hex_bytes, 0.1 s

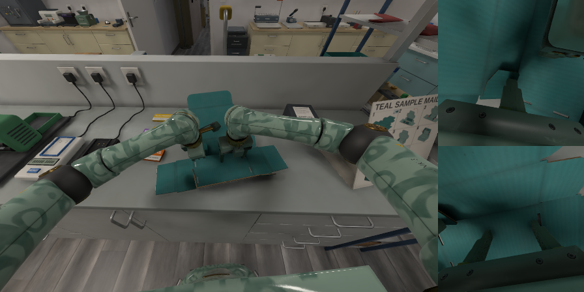R 53 467 353, -3 99 13, 97 0 24, 76. L -68 448 367, 13 93 36, 22 32 -92, 0. Base. Head -5 49. Camera 483, 0 75 66, 100 0 0

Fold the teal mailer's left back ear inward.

8008008008008008004E77FC8097F0800800800FFC800800800800800
